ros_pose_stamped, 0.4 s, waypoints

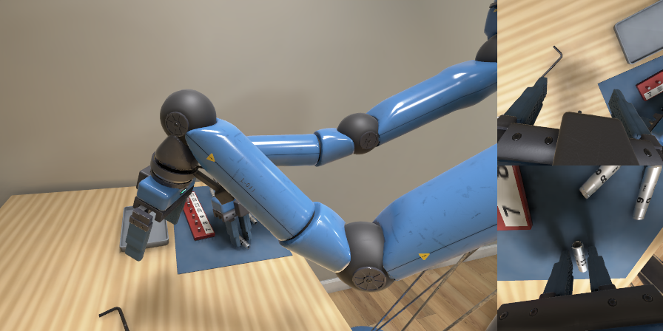R 556 105 19, -28 3 -96, -48 -87 12, 25. L 637 314 154, 29 5 -96, 9 -100 -3, 94. Camera 363 607 470, 32 -85 -42, -92 -39 8
right_pose: {position: {x: 0.5561, y: 0.1055, z: 0.0192}, orientation: {x: 0.957, y: -0.253, z: -0.140, w: 0.024}}
right_gripper: {position: 0.0250}
left_pose: {position: {x: 0.6370, y: 0.3137, z: 0.1537}, orientation: {x: -0.988, y: -0.044, z: -0.148, w: 0.020}}
left_gripper: {position: 0.0940}

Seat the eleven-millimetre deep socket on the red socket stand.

right_pose: {position: {x: 0.5564, y: 0.1056, z: 0.0186}, orientation: {x: 0.957, y: -0.253, z: -0.140, w: 0.024}}
right_gripper: {position: 0.0000}
left_pose: {position: {x: 0.6370, y: 0.3138, z: 0.1537}, orientation: {x: -0.988, y: -0.044, z: -0.148, w: 0.020}}
